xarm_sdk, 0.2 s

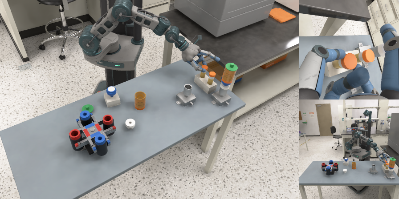R 189 609 121, 5 76 -65, 100 -7 -1, 30, tips 0 -24 158, 93 0 158, 0 25 158, 23 0 99. Base. Camera 1386 514 1055, -68 -11 -73, -21 98 4
arm.set_servo_cartesian([189.3, 608.8, 121.2, -179.4, -49.8, 85.4])
arm.set_gripper_position(160)
arm.move_thumb(0.0, -24.1, 157.7)
arm.move_index(93.2, 0.0, 157.6)
arm.move_middle(0.0, 25.1, 157.5)
arm.move_ring(23.4, 0.0, 98.6)
base.move(0.0, 0.0, 0.0)

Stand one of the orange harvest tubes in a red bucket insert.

arm.set_servo_cartesian([189.4, 608.9, 140.1, -179.4, -49.8, 85.4])
arm.set_gripper_position(81)
arm.move_thumb(0.0, -19.0, 155.9)
arm.move_index(93.1, 0.0, 157.6)
arm.move_middle(0.0, 16.6, 154.2)
arm.move_ring(23.3, 0.0, 99.1)
